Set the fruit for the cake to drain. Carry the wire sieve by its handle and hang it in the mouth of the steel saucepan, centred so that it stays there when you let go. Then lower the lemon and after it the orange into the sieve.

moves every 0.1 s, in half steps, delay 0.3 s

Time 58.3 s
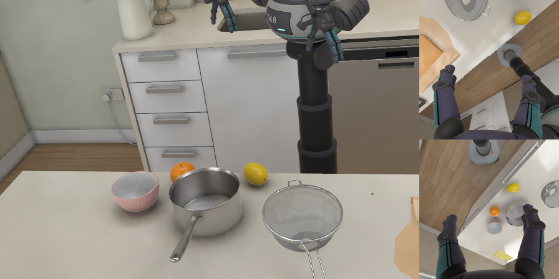C530 R494611583500600500552500415083t500450596i508549597m492549597e508572637 L548618528500600500448500585083t500550596i508451597m492451597e549565583

hold
R500504500 L500504500
R500514500e500514500 L500514500e500514500
R501526502e500530500 L500526500e500530500
R501538502e500540500 L501538502e501542502
R500548500e500542500 L501548502e500544500
R500552500e498542501 L500552500e499544498
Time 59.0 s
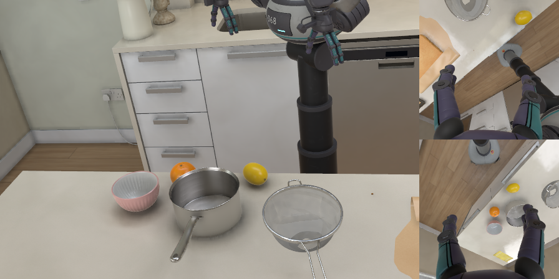C530 R493614583500600500552500415083t500450596i508549597m492549597e508573636 L548620528500600500448500585083t500550596i508451597m492451597e549566583

R500546500e498542501 L500546500e499542498
R500542500e500540500 L500542500e500542500
R501540502e500540500 L501540502e500540500
R501540502e500540500 L501540502e500540500
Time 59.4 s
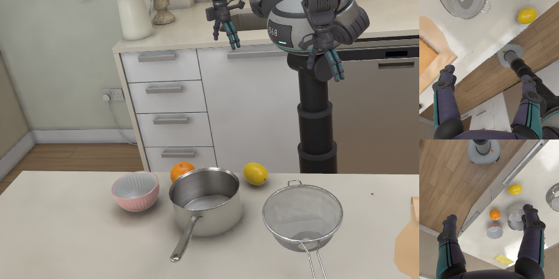C530 R494624583500600500552500415083t500450596i508549597m492549597e507582637 L548631528500600500448500585083t500550596i508451597m492451597e549575582

R500540500e500540500 L500538500e500540500
R500538500e500540500 L500538500e500540500
R500538500e500540500 L500540500e500540500
R501538502e500540500 L500538500e500540500
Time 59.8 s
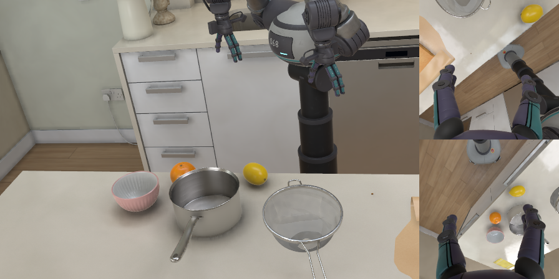C530 R494634583500600500552500415083t500450596i508549597m492549597e507593637 L548641528500600500448500585083t500550596i508451597m492451597e549586582

R501540502e500540500 L500538500e501540502
R500536500e500542500 L501536502e501540502
R500528500e502542499 L501528502e503540503
R500516500e502526499 L500514500e501526502
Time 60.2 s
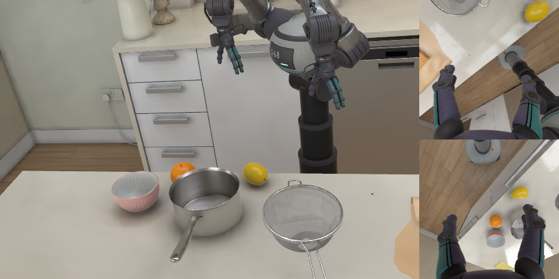C530 R494642583500600500552500415083t500450596i508549597m492549597e507602637 L548649528500600500448500585083t500550596i508451597m492451597e549594582

L500504500
hold
hold
hold
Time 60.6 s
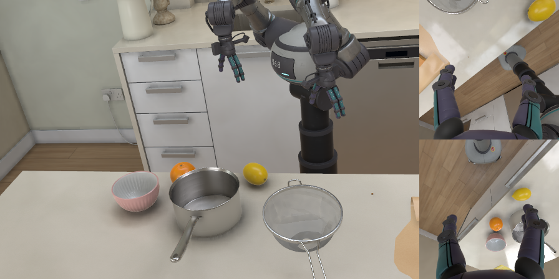C530 R494646583500600500552500415083t500450596i508549597m492549597e508607636 L548653528500600500448500585083t500550596i508451597m492451597e549600583

R485506516 L499508490501512502500t500498500i500502500m500502500
R467510532 L499516480504526505500t500494500i500506500m500506500
R449516545 L498526467505540506500t500491500i500509500m500509500
R435520554 L497532457505552509500t500490500i500510500m500510500
R431522557 L496538450505558512500t500490500i500510500m500510500
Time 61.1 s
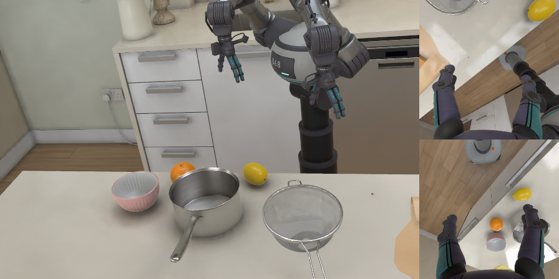C530 R492647584500600500552500415083t500450596i508549597m492549597e507607638 L548654527500600500451500587083t500550596i508451597m492451597e549600582

R430522560 L498540449503560513500t500492500i500511500m500511500
R430522560 L498542449503562513500t500494500i500511500m500511500
R430522560 L498542449502562514500t500495500i500511500m500511500
R431524557 L498542449502560514500t500494500i500504500m500504500
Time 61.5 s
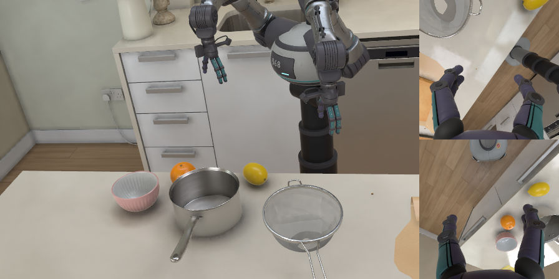C530 R478651596500600500552500415083t500450596i508549597m492549597e498605649 L548661517494600506490493599061t500537596i508464597m492464597e556602566

R432522556 L498544449502560517500t500493500i500505500m500505500
R446518547 L498544449500560518500t500492500
R461512534 L496544450497560518500t500499499i500505499m500505499
R479506518 L496544450497558518500t500485496i500515496m500515496
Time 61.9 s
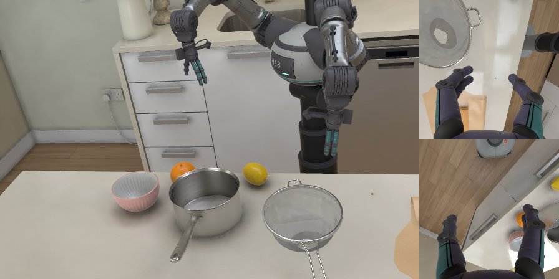C530 R463656609500600500552500415083t500450596i508549597m492549597e491608657 L547670507487598513535492593044t500530596i508474597m492474597e563610551

L496542453497554518500t500498500i500501500m500501500
L500534463497542515500
L500522476498528510500t500504501
R501500502 L499510487498514504500
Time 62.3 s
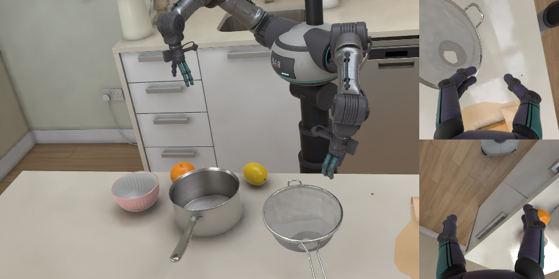C530 R455659615500600500552500415083t500450596i508549597m492549597e488609659 L546680496481596519572500569025t500520595i508484595m492484595e567626539

hold
Li500499500m500499500
hold
L498502501t500498500i500502500m500502500
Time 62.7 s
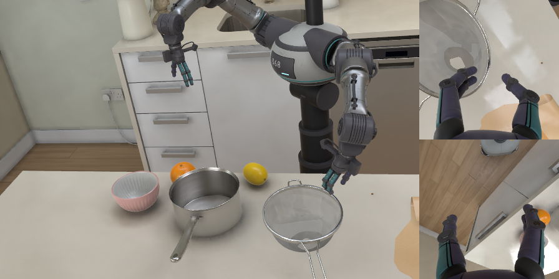C530 R456659615500600500552500415083t500450596i508549597m492549597e488609659 L546684491479595522583506555033t500523596i508479597m492479597e567633536

L497514505498500501500t500495500i500505500m500505500
L492528509
L491532511500502503500t500495499i500504499m500504499
L489532509t500484494i500513496m500513496
L491530508t500497500i500502500m500502500
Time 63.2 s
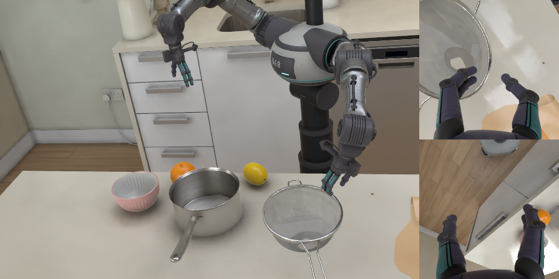C530 R456659615500600500552500415083t500450596i508549597m492549597e488609659 L545686492478595521583507555028t500520596i508481597m492481597e567633536

L494524508t500503501i500498501m500498501
L497514505
hold
Lt500502501
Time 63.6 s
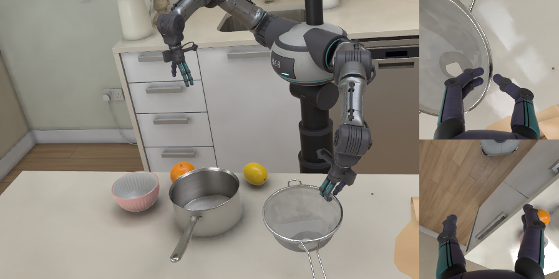C530 R456659615500600500552500415083t500450596i508549597m492549597e488609659 L543692494477595521583508555010t500510593i508489595m492489595e566634536

hold
Lt500499500i500502500m500502500
L502500499t500495500i500505500m500505500
hold
Lt500495500i500505500m500505500
L500500500t500495500i500505500m500505500
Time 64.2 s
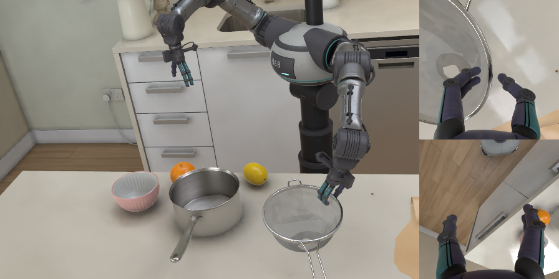C530 R456659615500600500552500415083t500450596i508549597m492549597e488609659 L543694494477595521583508555019t500516596i508485597m492485597e566634535

Lt500495500i500505500m500505500
Lt500495500i500505500m500505500
Lt500495500i500505500m500506500
L498500501500498500500t500495500i500505500m500506500
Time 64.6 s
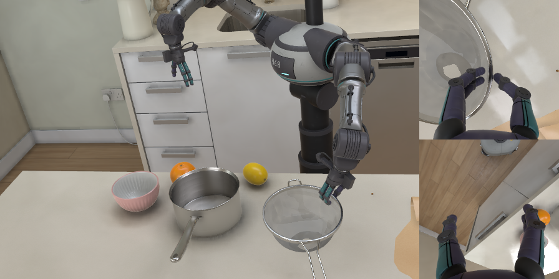C530 R456659615500600500552500415083t500450596i508549597m492549597e488609659 L543694494477595521583508555008t500510596i508491597m492490597e566634535

L492500509499488498500t500495500i500505500m500501500
L482498519499476498500t500495497i500503498m500504497
L471498528499464498500t500491494i500506496m500508495
L462498533499454498500t500488492i500509494m500511494e477454528
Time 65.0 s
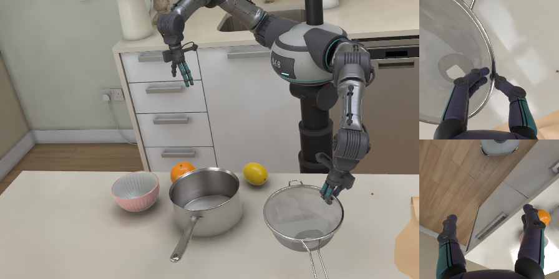C530 R456659615500600500552500415083t500450596i508549597m492549597e488609659 L543695494477595521583507556001t500507597i508495597m492494598e566634535

L456498535499448498500t500489494i500509496m500510496e468458530
L452498533499446498500
L451500529499446498500i500509496m500508497
L447498525499446498500t500489494
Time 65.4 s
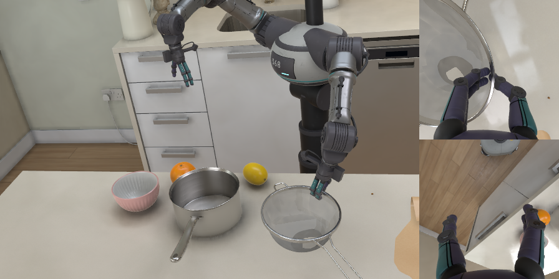C530 R456659615500600500552500415083t500450596i508549597m492549597e488609659 L536694500474596513563507577000t500505595i508495596m492495596e563626539

L448498519500446500500
L448500513502446499500
L448500508502444499500
L449498505500444497500
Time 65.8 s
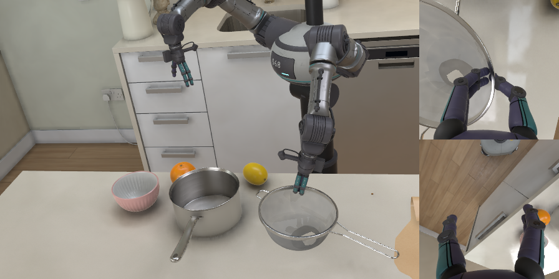C530 R456659615500600500552500415083t500450596i508549597m492549597e488609659 L524694506472596499523508597000t500505596i508495596m492496596e552620548

L450498501500444497500
L454498495502446499500
L455498491500446500500
L458498489500450500500
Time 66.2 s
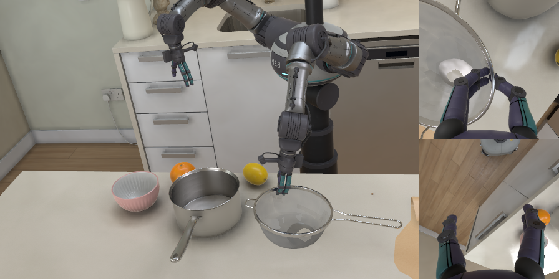C530 R456659615500600500552500415083t500450596i508549597m492549597e488609659 L513694507477597489482507598000t500505595i508495596m492495596e541622554

L465498493500460500500
L475500495500472500500
L487500498500484500500
hold
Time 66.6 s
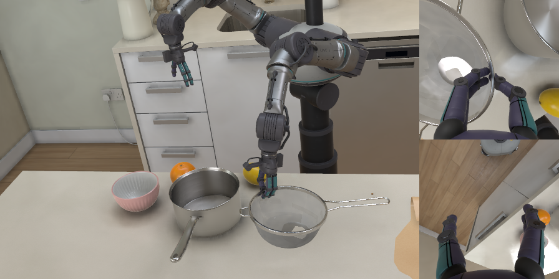C530 R456659615500600500552500415083t500450596i508549597m492549597e488609659 L505694505482597482452507587000t500505595i508495596m492495596e534627558

hold
hold
hold
L502498499
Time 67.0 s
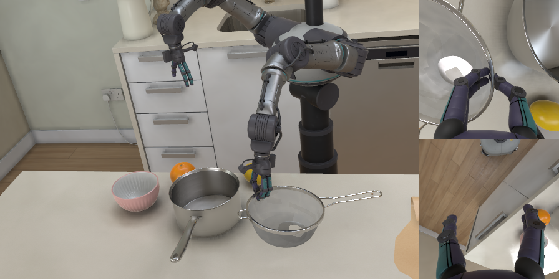C530 R456659615500600500552500415083t500450596i508549597m492549597e488609659 L502694504484597480443507582000t500505595i508495596m492495597e531630559

hold
hold
hold
Lt500494497i500505498m500504498
L499500498t500501500i500501500m500501500
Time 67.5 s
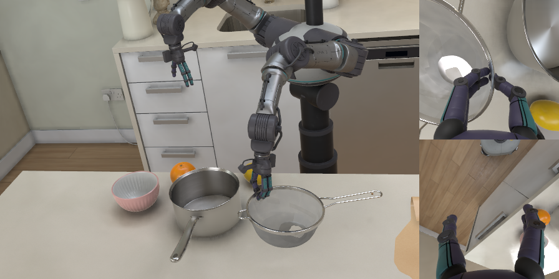C530 R456659615500600500552500415083t500450596i508549597m492549597e488609659 L502694504484597480443507582000t500505596i508495596m492495597e531630559

Li500499500m500499500
hold
Lt500500499i500499500m500498500
Lt500501500i500498500
Lt500505500i500495500m500495500
L501496502t500508500i500491500m500492500
L504480505t500511500i500489500m500489500
L511462506501500502500t500512500i500488500m500488500
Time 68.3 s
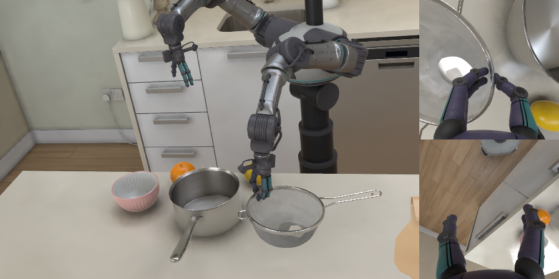C530 R456659615500600500552500415083t500450596i508549597m492549597e488609659 L502694504484597480443507582003t500508596i508493597m492493597e531631559

L528446505502504509500t500512500i500488500m500487500
L548438498503510519500t500512500i500488500m500487500
L570442487505516533500t500512500i500487500m500487500e580430476
L584454478505520543500t500512500i500487500m500488500
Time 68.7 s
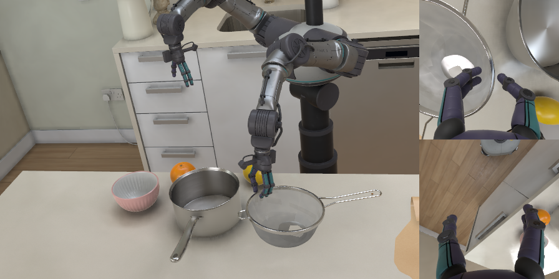C530 R456659615500600500552500415083t500450596i508549597m492549597e488609659 L503690505483597481443507582024t500518596i508483597m492483597e532628560

L590472472505520549500t500510500i500489500m500490500
L591490471504522550500
L591510471501522550500
L590526472499520551500
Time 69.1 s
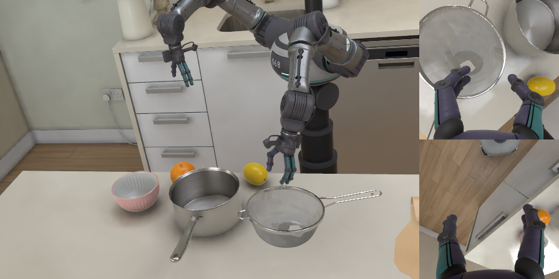C530 R456659615500600500552500415083t500450596i508549597m492549597e488609659 L516678502461591486452493588053t500533596i508468597m492468597e548614555

L586538473498516549500
L578544477497514545500
L562540483498510534500
L542530487498508523500
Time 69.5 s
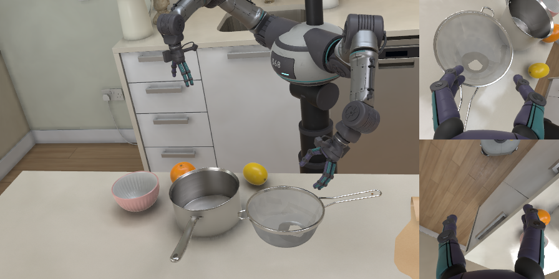C530 R456659615500600500552500415083t500450596i508549597m492549597e488609659 L535679496429570496472477593065t500539596i508462597m492462597e578618542

L522516494499504511500
L509504498
hold
L500500500500500500500
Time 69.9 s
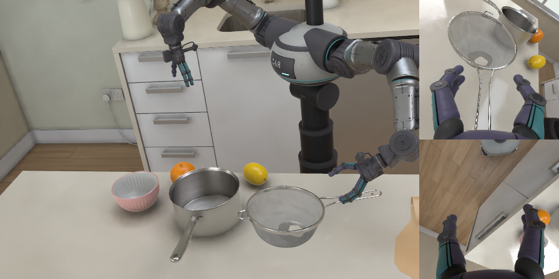C530 R456659615500600500552500415083t500450596i508549597m492549597e488609659 L549687492412548502488473596065t500539596i508462597m492462597e593635537

hold
L498502501t500498500i500501500m500501500
L498512507500498500500t500494500i500504500m500504500
L499528514
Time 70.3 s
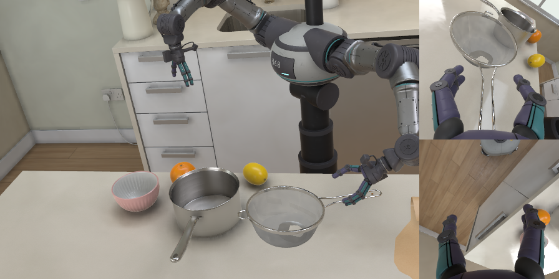C530 R456659615500600500552500415083t500450596i508549597m492549597e488609659 L549687492412547502488473596065t500539596i508462597m492462597e594635536

L497546518498496501500i500504500m500504500
L497556518i500505500m500504500
L497550515m500504500
L499538511t500499500i500505500m500504500
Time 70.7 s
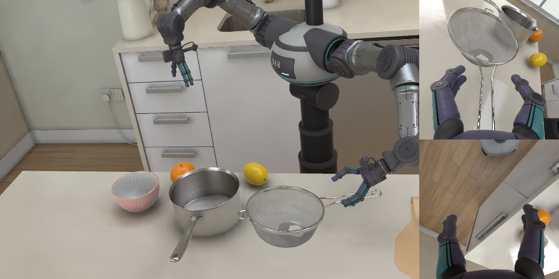C530 R456659615500600500552500415083t500450596i508549597m492549597e488609659 L549691494412547501487473595057t500534596i508465597m492465597e595637536

L500520506t500497500i500505500m500504500
Lt500497500i500505500m500504500
Lt500497500i500505500m500505500
Lt500497500i500505500m500505500
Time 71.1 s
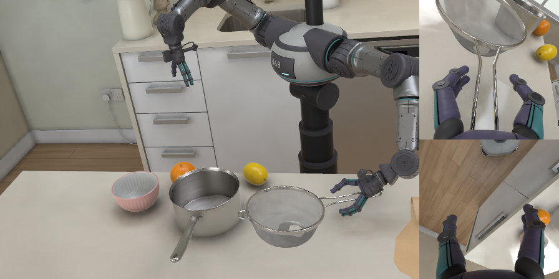C530 R456659615500600500552500415083t500450596i508549597m492549597e488609659 L548700496412547500486474595052t500533596i508469597m492469597e597642536

Lt500497500i500505500m500505500
Lt500496500i500505500m500505500
Lt500495500i500505500m500505500
Lt500495500i500505500m500505500
